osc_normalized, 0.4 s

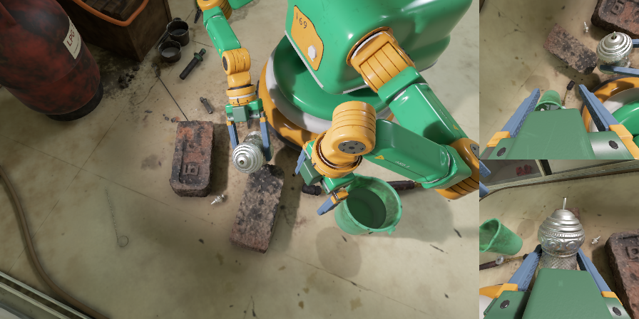R 320 154 150, 10 72 -69, 81 -46 -37, 66. L 269 310 261, 0 0 -100, 0 -100 0, 80. Camera 472 428 799, -16 -39 -91, -92 38 0

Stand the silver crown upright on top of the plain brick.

[0.030, 0.244, -0.020, 0.308, -0.318, 0.117, -0.51, 0.000, 0.000, 0.000, 0.000, 0.000, 0.000, -1.00]
